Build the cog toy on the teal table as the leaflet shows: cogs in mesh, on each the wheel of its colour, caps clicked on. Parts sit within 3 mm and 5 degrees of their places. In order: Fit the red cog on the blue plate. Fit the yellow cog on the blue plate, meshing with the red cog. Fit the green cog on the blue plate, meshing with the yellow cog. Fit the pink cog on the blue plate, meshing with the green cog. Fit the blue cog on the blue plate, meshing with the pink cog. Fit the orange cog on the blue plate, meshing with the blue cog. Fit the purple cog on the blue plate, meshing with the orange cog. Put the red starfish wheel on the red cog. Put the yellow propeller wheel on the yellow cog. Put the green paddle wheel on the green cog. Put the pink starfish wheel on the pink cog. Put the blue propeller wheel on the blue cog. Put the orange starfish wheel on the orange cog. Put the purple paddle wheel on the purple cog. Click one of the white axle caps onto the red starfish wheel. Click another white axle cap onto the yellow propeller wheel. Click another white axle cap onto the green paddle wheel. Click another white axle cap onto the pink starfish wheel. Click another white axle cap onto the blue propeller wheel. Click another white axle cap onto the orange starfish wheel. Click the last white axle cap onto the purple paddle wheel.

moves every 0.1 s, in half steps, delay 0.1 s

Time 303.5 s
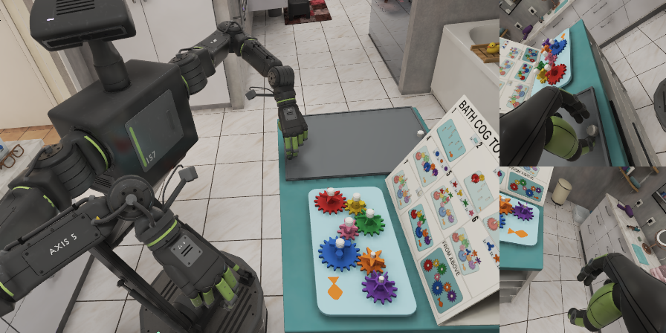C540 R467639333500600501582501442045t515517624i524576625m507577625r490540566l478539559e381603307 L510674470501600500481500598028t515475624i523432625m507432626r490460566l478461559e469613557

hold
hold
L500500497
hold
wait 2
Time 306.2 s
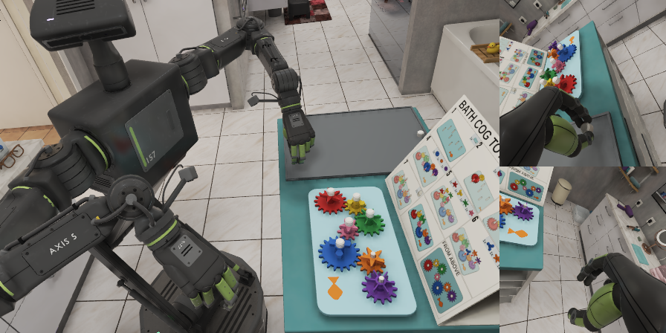C540 R467639333500600501582501442045t515517624i524576625m507577625r490540566l478539559e381603307 L514669451500600501474499597011t515467624i524442625m506441625r490460561l479460555e487609548

L524482392500486500500r500499497l500500498e592468400
L527482394500486500500e580472392
L529482396498486499500t500486495r500499498l500499498
L535482395498486499500
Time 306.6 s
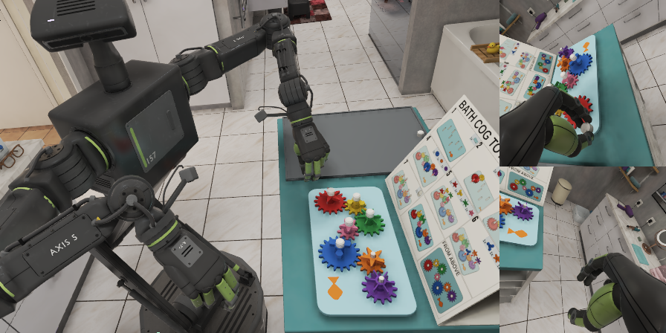C540 R467639332500600501582501442045t515517624i524576625m507577625r490540566l478539559e382604307 L520665428500600501464499593011t515467624i524442625m506441625r490459558l479460552e507602528

L535484398498486499500
L538482397498486499500r500499499l500499499
L541482400498484499500e526486390
L544482402500484500500e517488394
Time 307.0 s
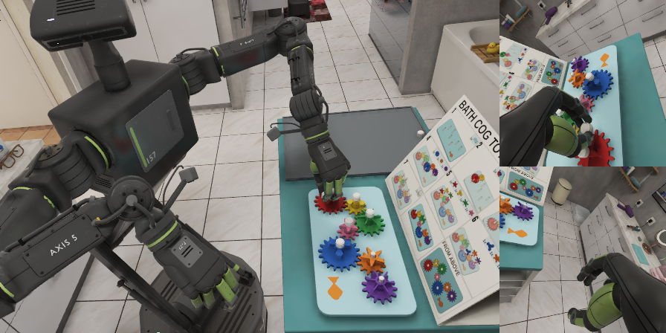C540 R467639332500600501582501442045t515517624i524576625m507577625r490540566l478539559e381603307 L529662405499600501455499589011t515467624i524442625m506441625r490458556l478458551e518599504

L548482403498486499500e509490398
L550484404498486499500
L554484405500486497500
L554488410500486497500
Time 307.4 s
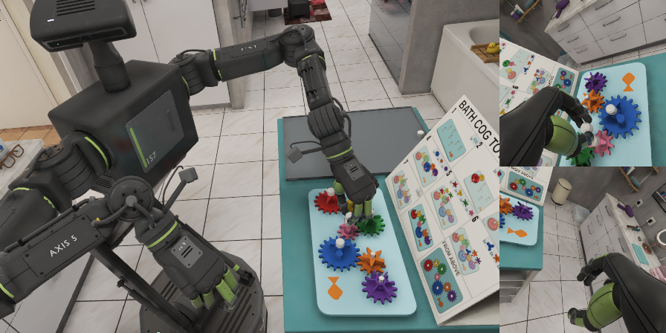C540 R467640332500600501582501442045t515517624i524576625m507577625r490540566l478539559e381603307 L539658383499600501445499584011t515467624i524442625m506441625r490458556l478458550e521597482

L548500423498488499500
L539512441498490499500
L526518467
L514518488
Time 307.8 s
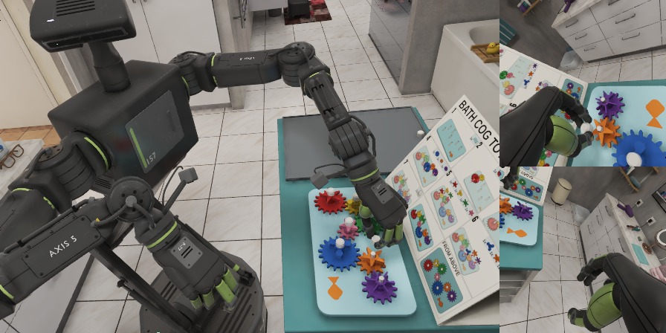C540 R467640332500600501582501442045t515517624i524576625m507577625r490540566l478539559e381603307 L549659367499600501439499579011t515467624i524442625m506441625r490458556l478458550e518600462

L507512501
hold
hold
hold
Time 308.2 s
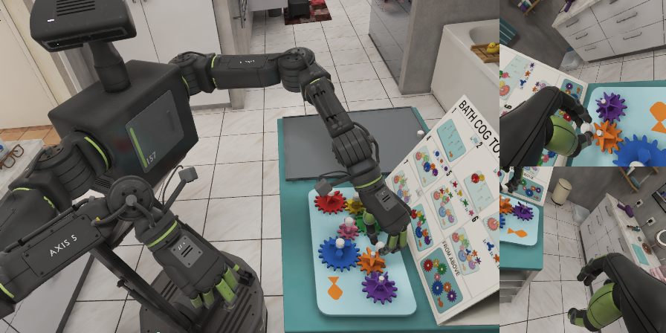C540 R467639332500600501582501442045t515517624i524576625m507577625r490540566l478539559e381603307 L550662366500600500439500579011t515467624i524442625m506441625r490458556l478458550e518603459

hold
hold
L501496506
L499496507
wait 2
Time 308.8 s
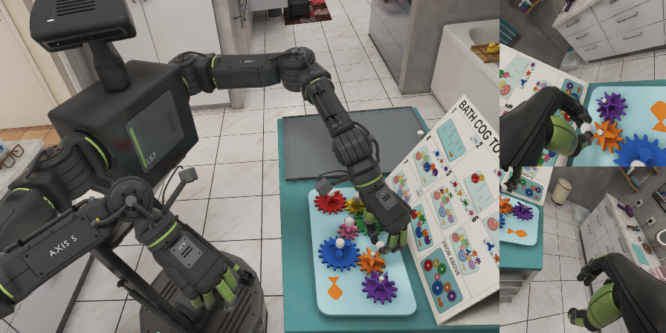C540 R467639332500600501582501442045t515517624i524576625m507577625r490540566l478539559e381603307 L550662366500600500439500579011t515467624i524442625m506441625r490458556l478458550e518603460

hold
L493498502
L487500500
L484506500e498494496
L486512502
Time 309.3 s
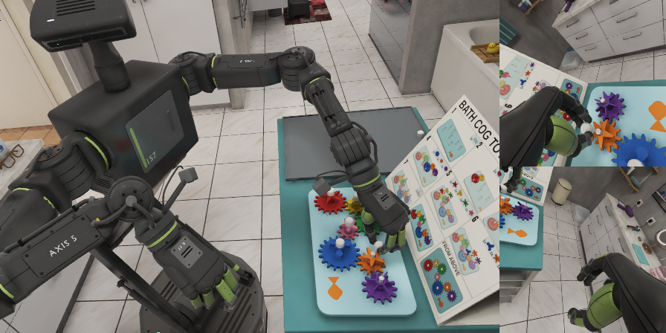C540 R467639332500600501582501442045t515517624i524576625m507577625r490540566l478539559e381603307 L549662366500600500439500579011t515467624i524442625m506441625r490458556l478458550e518602460

L490516503
L495518503
L499516502
L500514503
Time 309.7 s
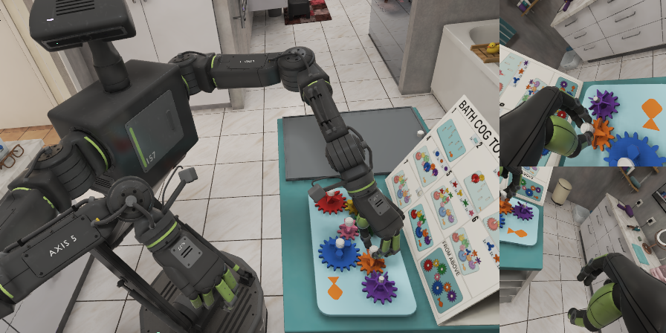C540 R467640332500600501582501442045t515517624i524576625m507577625r490540566l478539559e381603307 L547665366500600500439500579011t515467624i524442625m506441625r490458556l478458550e518603460

L499508504
hold
hold
Lt501478492i498512495m499512494r500499500l500500501
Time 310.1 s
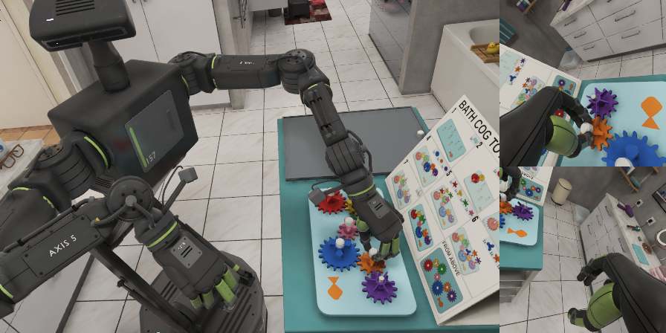C540 R467639332500600501582501442045t515517624i524576625m507577625r490540566l478539559e381603307 L547667366500600500439500579011t515467624i524442625m506441625r490458556l478458550e518604460

Lt503469486i497516493m499516491
L499502502t503468486m499516491
L499508502m499516492
L500512503i496516493l501500500
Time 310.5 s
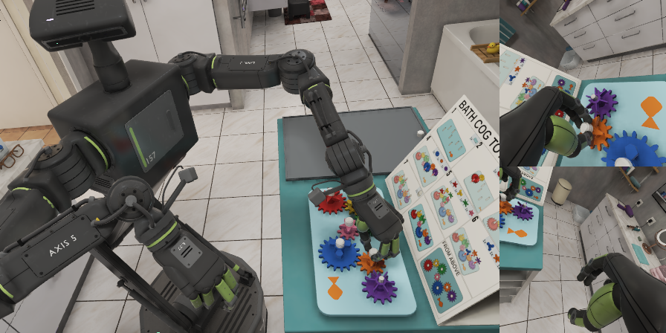C540 R467639332500600501582501442045t515517624i524576625m507577625r490540566l478539559e381603307 L547668366500600500439500579009t514467624i524444625m505442624r490457556l478458551e518604459

L500516503t504468485m501516492
L500518503
hold
L499510502
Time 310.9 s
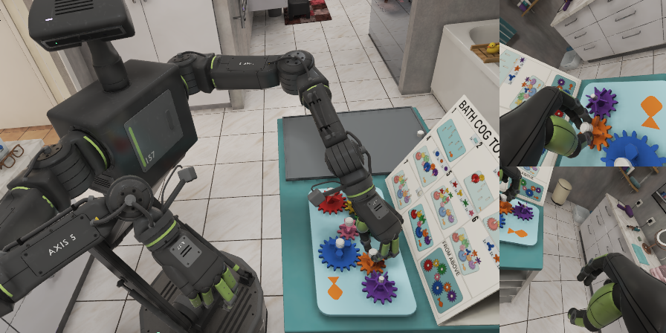C540 R467639332500600501582501442045t515517624i524576625m507577625r490540566l478539559e382603307 L547668366500600500438500579009t514467624i524443625m505443624r490457556l478458551e518605459

L499498502m500514493
L499492502
L499492502t503469486
hold
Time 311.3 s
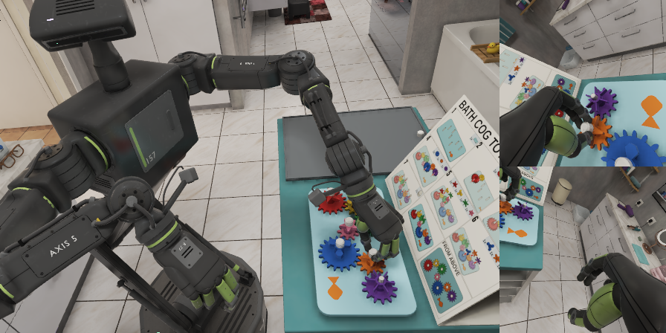C540 R467640332500600501582501442045t515517624i524576625m507577625r490540566l478539559e381603307 L547668366500600501438499579009t514467624i524443625m506442625r490457556l478458551e518605459

Lt503471487i497515493m499514493
hold
Lt501485495i498507497m500507497
L500496503t501500500i499499500m501500500
L500498503t501502500i500497500m501498500
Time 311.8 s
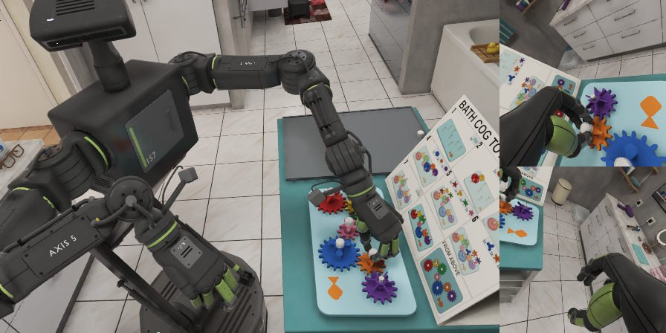C540 R467639332500600501582501442045t515517624i524576625m507577625r490540566l478539559e381603307 L547668366500600501439499579009t514467624i525444625m505442625r490457556l478458551e518604459

Lt501504500i500496500m501496500
Lt501507500i500490501m501491500r500501502l500501501
Lt501507500i499490501m501490500r500502504l500500503
L499494502t500503500i499494500m500494500r500501503l500501504
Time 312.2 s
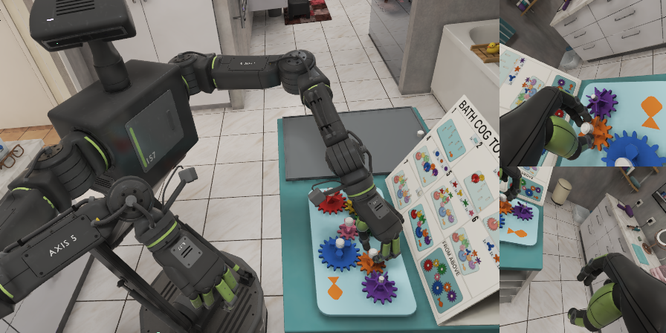C540 R467639332500600501582501442045t515517624i524576625m507577625r490540566l478539559e381603307 L547668366500600500439500579020t515472624i524438625m506437625r490457557l478458551e518605460

L499484502m500499500r500501506
L500468513500498500500l501503504
L505454532500494500500r500501505l501502503
L513452558500490500500r500500502l501501503e510466549
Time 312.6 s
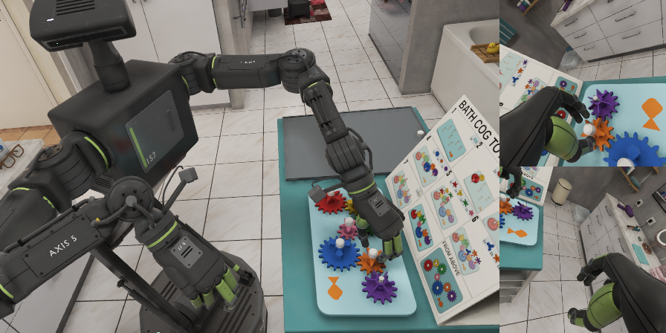C540 R467640332500600501582501442045t515517624i524576625m507577625r490540566l478539559e381603307 L547665367500600500438500579028t515475624i523432625m506432625r490459563l478460556e518603461

L517464585500484500500r500500502e511464570
L523478603500482500500
L528488609500480500500l500500501
L531496609502480501500
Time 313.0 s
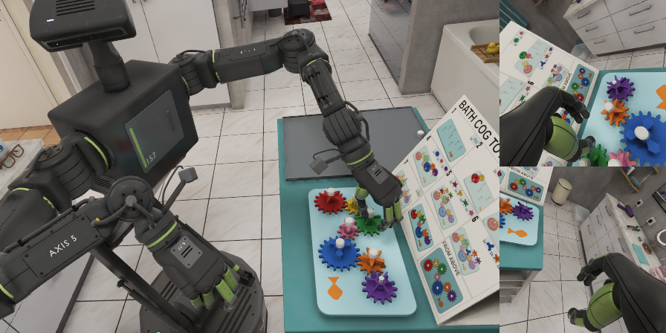C540 R467639332500600501582501442045t515517624i524576625m507577625r490540566l478539559e381603307 L551657383500600500430500572028t515475624i523432625m506432625r490460566l479461559e520596476

L534500606502480501500e498496580
L538500604502480501500e492496581
L540498601500480500500e490500574
L543500603500480500500e487504571
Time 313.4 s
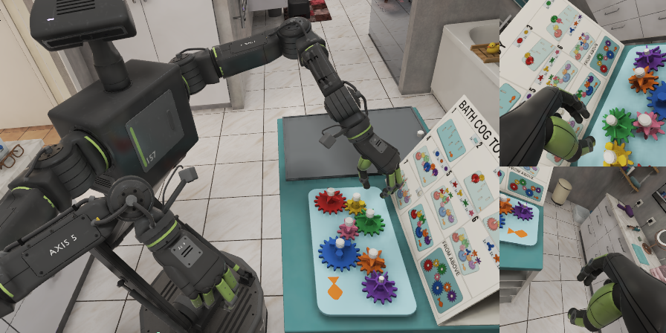C540 R467639332500600501582501442045t515517624i524576625m507577625r490540566l478539559e381603307 L558657406500600500420500560028t515475624i523432625m506432625r490460566l479461560e520595494

L547498601500480500500e485504564
L552500599500480500500e484508559
L554498596500478500500e483510553
L557498596502478501500e486506540
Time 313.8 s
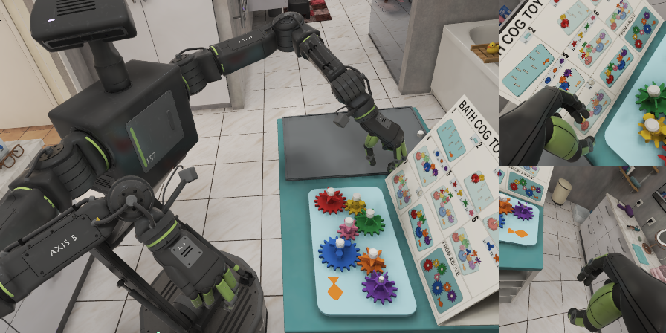C540 R467639332500600501582501442045t515517624i524576625m507577625r490540566l478539559e381603307 L568657427500600500412500548028t515475624i523432625m506432625r490460566l479461560e516597509

L559500593502480501500e487504533
L562498590500480500500
L563498588501480498500
L567498586501480498500
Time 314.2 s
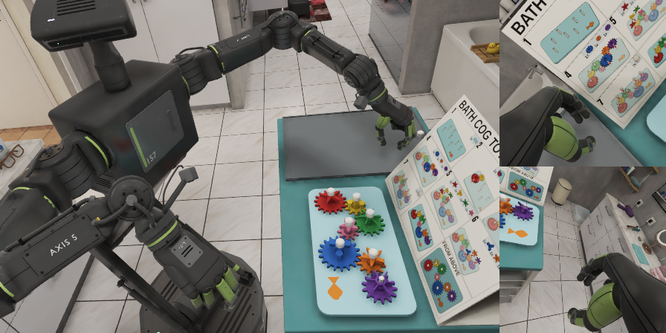C540 R467639332500600501582501442045t515517624i524576625m507577625r490540566l478539559e381603307 L581657448499600500406499533028t515475624i523432625m506432625r490460566l479461560e513598517

L571500584501480498500
L572502580500480500500e506506489
L574508577500480500500e510504477
L575518572500480497500
